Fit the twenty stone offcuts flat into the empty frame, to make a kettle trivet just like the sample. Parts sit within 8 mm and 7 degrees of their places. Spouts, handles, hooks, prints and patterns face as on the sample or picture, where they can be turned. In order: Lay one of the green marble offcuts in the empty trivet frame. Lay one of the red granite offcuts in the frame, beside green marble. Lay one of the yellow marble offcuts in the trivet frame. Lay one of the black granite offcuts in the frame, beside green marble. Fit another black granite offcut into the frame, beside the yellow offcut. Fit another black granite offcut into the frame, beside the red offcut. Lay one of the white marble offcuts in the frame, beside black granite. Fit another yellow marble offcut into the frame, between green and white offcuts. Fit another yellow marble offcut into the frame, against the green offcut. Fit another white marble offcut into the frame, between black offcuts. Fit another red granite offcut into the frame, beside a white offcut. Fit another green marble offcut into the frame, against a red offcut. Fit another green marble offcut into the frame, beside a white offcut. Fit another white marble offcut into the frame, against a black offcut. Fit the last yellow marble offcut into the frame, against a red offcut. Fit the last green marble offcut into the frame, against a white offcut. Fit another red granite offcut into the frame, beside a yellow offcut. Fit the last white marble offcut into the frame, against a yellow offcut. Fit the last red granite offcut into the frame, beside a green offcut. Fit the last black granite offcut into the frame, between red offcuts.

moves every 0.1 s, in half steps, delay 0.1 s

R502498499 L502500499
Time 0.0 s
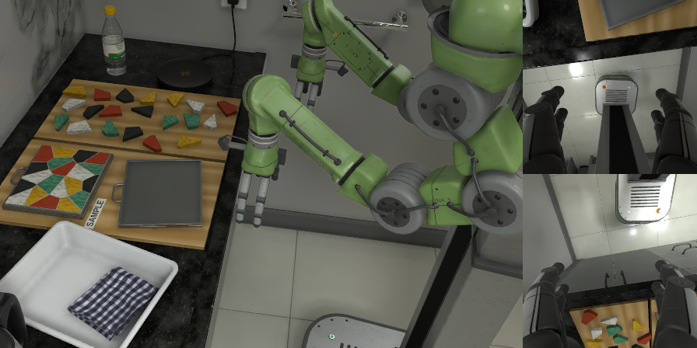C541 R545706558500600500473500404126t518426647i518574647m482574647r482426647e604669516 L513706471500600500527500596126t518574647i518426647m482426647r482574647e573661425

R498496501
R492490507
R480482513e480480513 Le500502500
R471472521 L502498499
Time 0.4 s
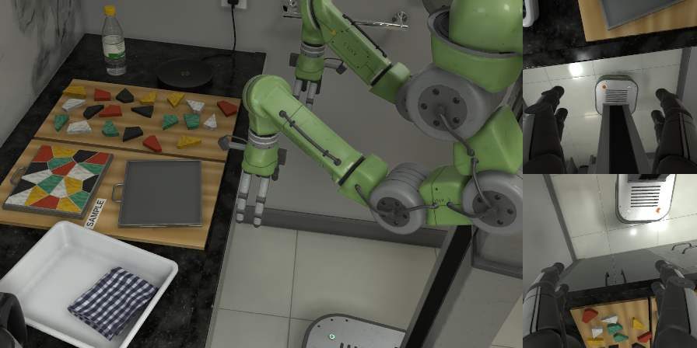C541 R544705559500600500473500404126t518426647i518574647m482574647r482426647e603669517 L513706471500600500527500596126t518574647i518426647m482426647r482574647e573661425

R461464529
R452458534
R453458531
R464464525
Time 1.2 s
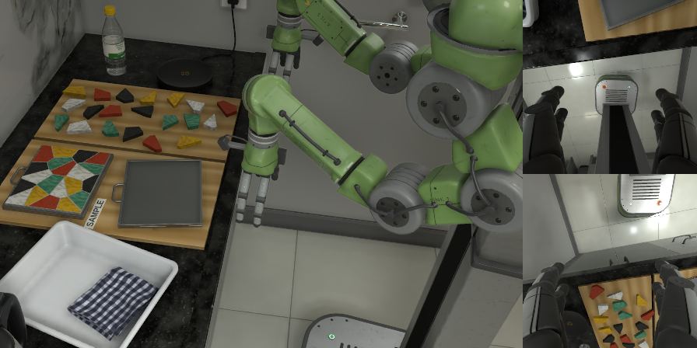C541 R529692570500600500473500404126t518426647i518574647m482574647r482426647e588657528 L513706471500600500527500596126t518574647i518426647m482426647r482574647e573661425

hold
hold
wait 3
R503498496
hold
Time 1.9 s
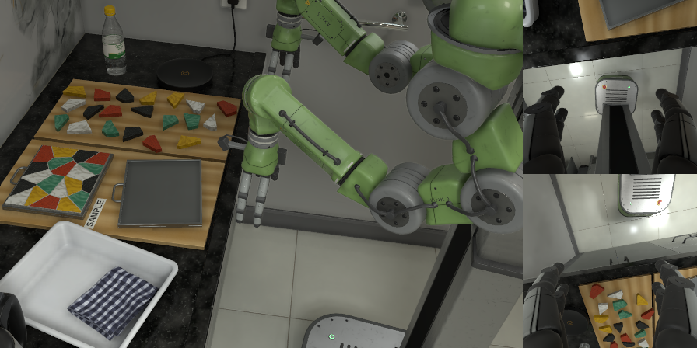C541 R529693570500600500473500404126t518426647i518574647m482574647r482426647e588657528 L513706471500600500527500596126t518574647i518426647m482426647r482574647e573661425

hold
hold
R502498499 B500499502
B499496506
B497493512
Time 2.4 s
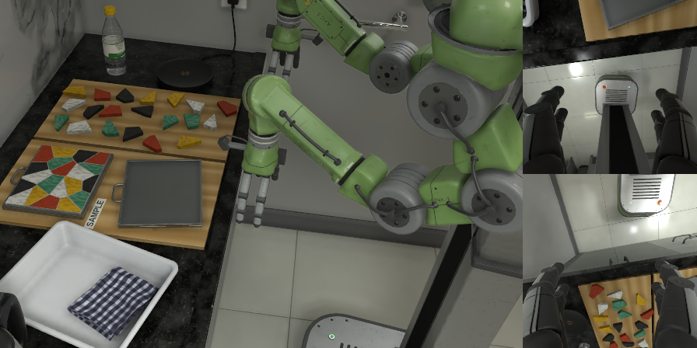C541 R529692569500600500473500404126t518426647i518574647m482574647r482426647e588657528 L513706470500600500527500596126t518574647i518426647m482426647r482574647e573661425

B495489519
B494485526
R505498502 B493481532
B492478537
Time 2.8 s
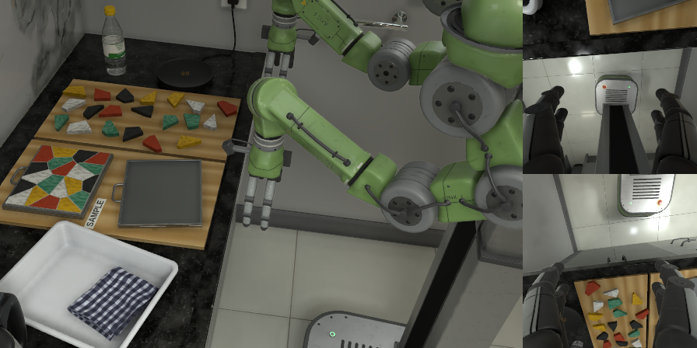C541 R525692568500600500481500402126t518426647i518574647m482574647r482426647e587657532 L517706468500600500519500598126t518574647i518426647m482426647r482574647e580661428

B491475543
B490471548
B490468554
B489465558
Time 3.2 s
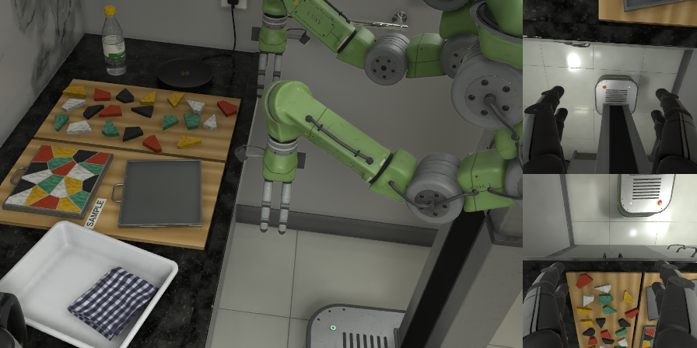C541 R519692566500600500493500400126t518426647i518574647m482574647r482426647e585657536 L523706466500600500507500600126t518574647i518426647m482426647r482574647e589661433

B488463563
B487460567
B486458571
B485456574
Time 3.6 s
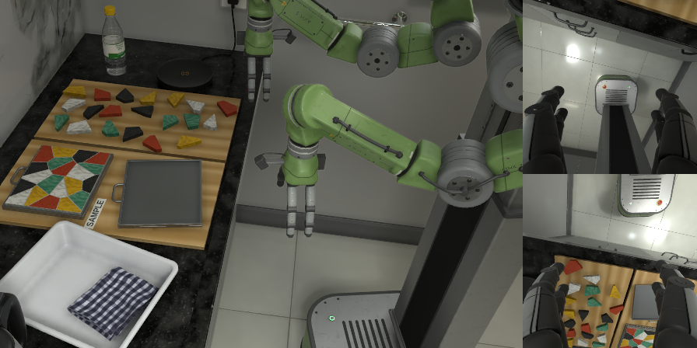C541 R510692561500600500512500401126t518426647i518574647m482574647r482426647e581657545 L533706464500600500488500599126t518574647i518426647m482426647r482574647e604661443

B485454577
B485452580
B485451583
B485450584
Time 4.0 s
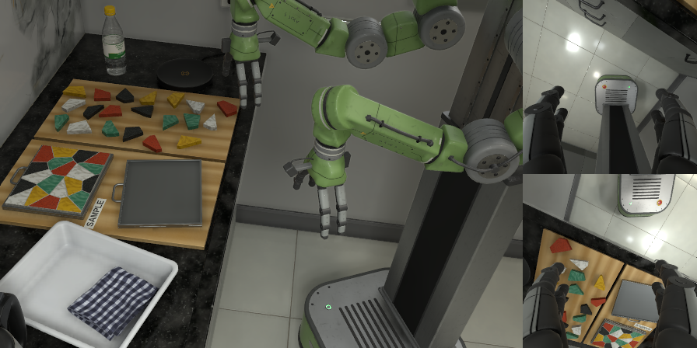C541 R501692554500600500535500406126t518426647i518574647m482574647r482426647e574657554 L546706464500600500465500594126t518574647i518426647m482426647r482574647e619661460

B485450584
B484449585
B484449586
B484449586
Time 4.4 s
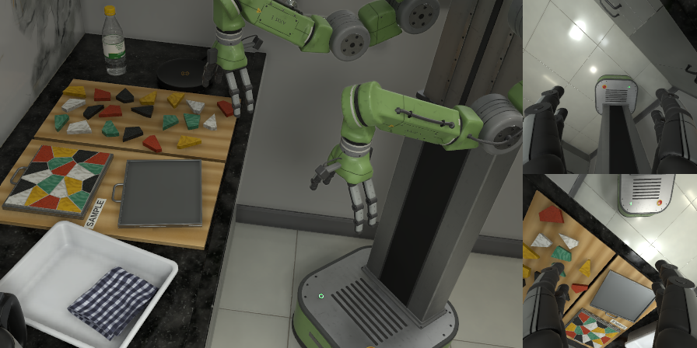C541 R493692543500600500558500418126t518426647i518574647m482574647r482426647e563657561 L559706468500600500442500582126t518574647i518426647m482426647r482574647e631661483

B485450585
B485450583
B485451581
B485453579
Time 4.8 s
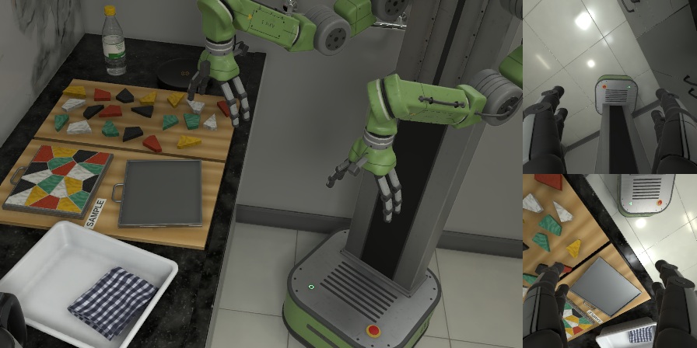C541 R488692529500600500579500438126t518426647i518574647m482574647r482426647e548657567 L572706476500600500421500562126t518574647i518426647m482426647r482574647e637661513

B485455577
B486456574
B486458570
B487461566
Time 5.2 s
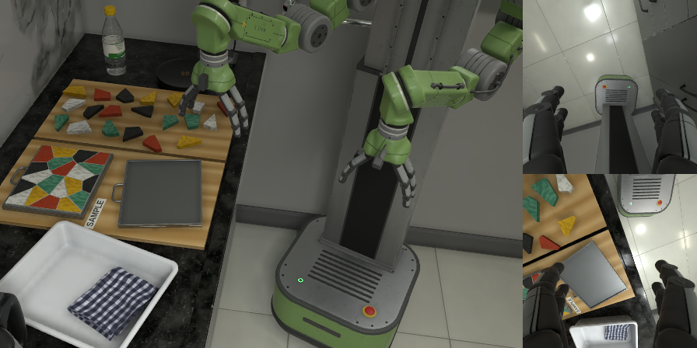C541 R486692519500600500589500455126t518426647i518574647m482574647r482426647e540657568 L580706484500600500411500545126t518574647i518426647m482426647r482574647e637661530

B488463562
B489466558
B489469553
B490472548
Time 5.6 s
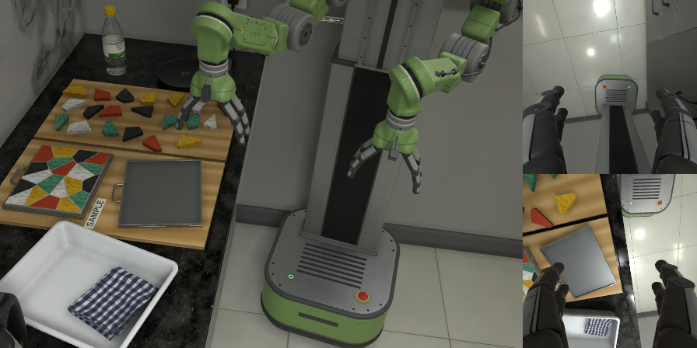C541 R487692509500600500596500472126t518426647i518574647m482574647r482426647e530657567 L585706492500600500404500528126t518574647i518426647m482426647r482574647e633661549

B491475542
B492479536
B494482530
B495486524
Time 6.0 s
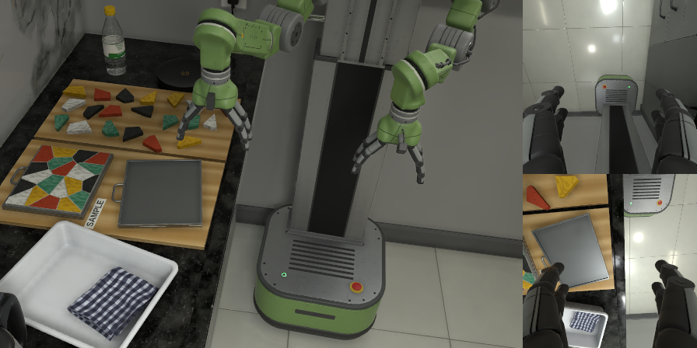C541 R488692503500600500599500484126t518426647i518574647m482574647r482426647e524657566 L588706498500600500401500516126t518574647i518426647m482426647r482574647e628661561

B496490518
B497493512
hold
hold
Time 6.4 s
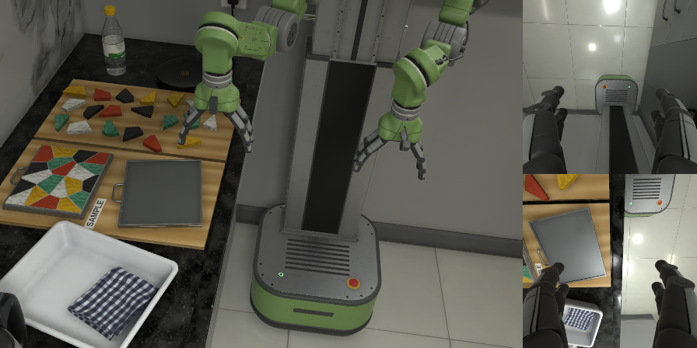C541 R489692500500600500599500489126t518426647i518574647m482574647r482426647e521657565 L589706500500600500401500511126t518574647i518426647m482426647r482574647e625661566

hold
hold
R501500502 L501502502
R502510503e500512500 L501510502e500512500
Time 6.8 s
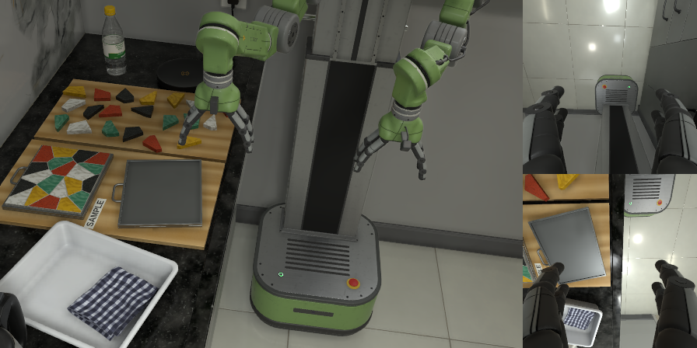C541 R489692500500600500599500489126t518426647i518574647m482574647r482426647e521657565 L589706500500600500401500511126t518574647i518426647m482426647r482574647e625661566

R500524504e500526500 L499524503e500526500
R501538502e500538500 L501538502e500538500
R500548500e500548500 L501548502e500544500
R503550501e500550500 L503550501e500548500
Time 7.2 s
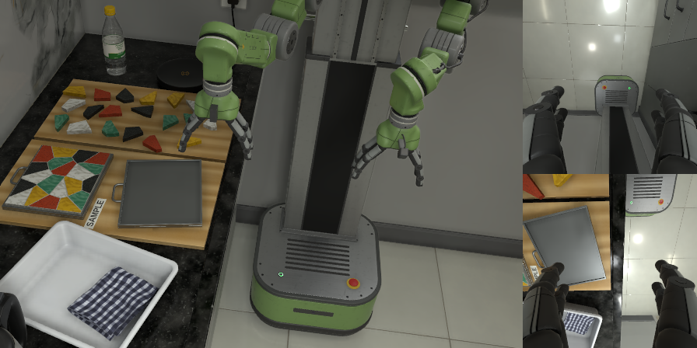C541 R489701500500600500599500488126t518426647i518574647m482574647r482426647e521665565 L589714500500600500401500511126t518574647i518426647m482426647r482574647e625668566

R501546502e500548500 L501546502e500548500
R501544502e500546500 L501544502e500546500
R501544502e500546500 L502544503e500546500
R502542503e500544500 L502544503e500544500
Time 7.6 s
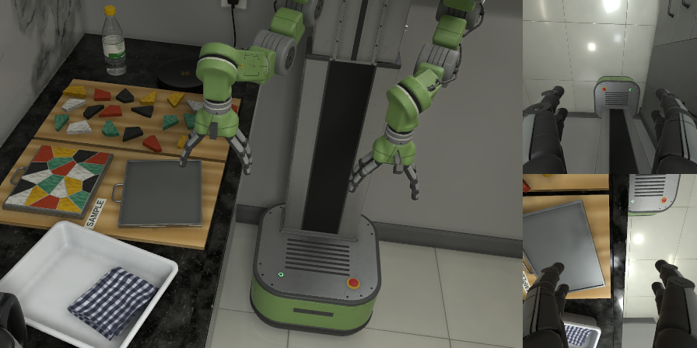C541 R489710500500600500599500489126t518426647i518574647m482574647r482426647e521673565 L589723500500600500401500511126t518574647i518426647m482426647r482574647e625676566

R501542502e500544500 L501544502e500544500
R501544502e500544500 L501544502e500544500
R501540502e500542500 L501540502e499542498
R501530502e499534498 L501530502e499536498
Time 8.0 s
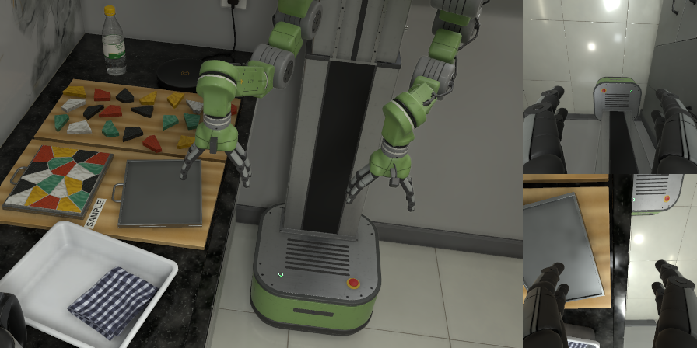C541 R489719500500600500599500489126t518426647i518574647m482574647r482426647e521683565 L589733500500600500401500511126t518574647i518426647m482426647r482574647e625686566

R501516502e499520498 L501516502e500526496
Le499512498
L501500502
hold
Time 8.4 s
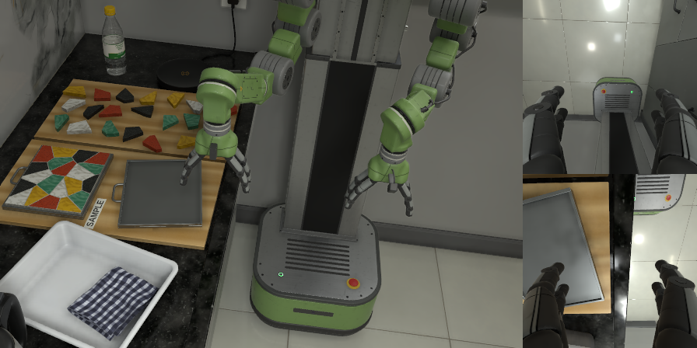C541 R489722500500600500599500489126t518426647i518574647m482574647r482426647e521687565 L589736500500600500401500511126t518574647i518426647m482426647r482574647e625692566

hold
hold
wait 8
R491500496500502500500t500503500i500498500m500498500r500502500
R478500489500504500500t500508500i500492500m500492500r500508500
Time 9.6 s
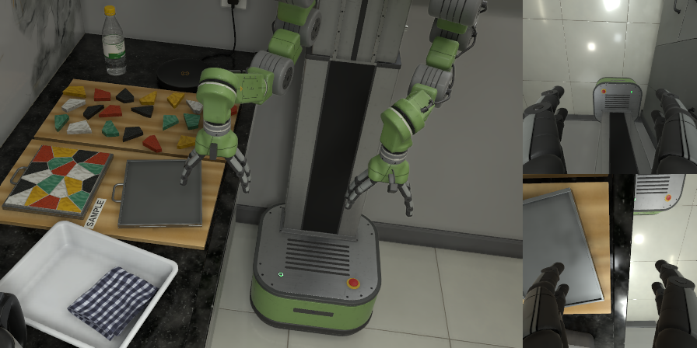C541 R489723500500600500599500488126t518426647i518574647m482574647r482426647e521687565 L589736500500600500401500511126t518574647i518426647m482426647r482574647e625692566

R460500481500508500500t500512500i500488500m500488500r500512500e479490475 Le500502500
R440500479500512500500t500511500i500489500m500489500r500511500
R415502483498516501500t500508500i500489500m500489500r500511500
R395502492498520501500t500506500i500489500m500489500r500511500
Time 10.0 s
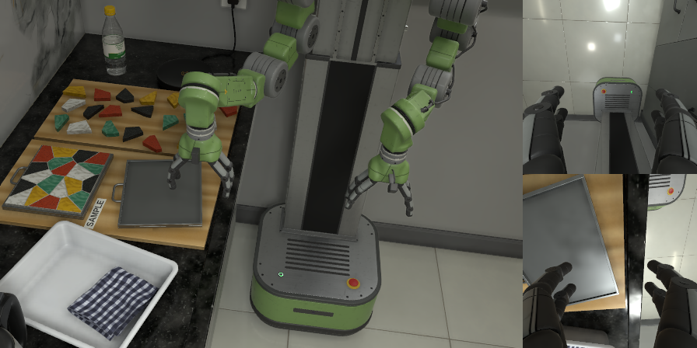C541 R479723496501600501598499481106t518439647i518561647m482561647r482439647e516686559 L589736500500600500401500511126t518574647i518426647m482426647r482574647e625692566

R384502517498522501500t500504500i500489500m500489500r500511500
R379500542499524503500t500505500i500489500m500489500r500511500
R390500569499526503500t500507499i500489497m500489497r500511497
R404502590499526503500t500508500i500489493m500489493r500511493
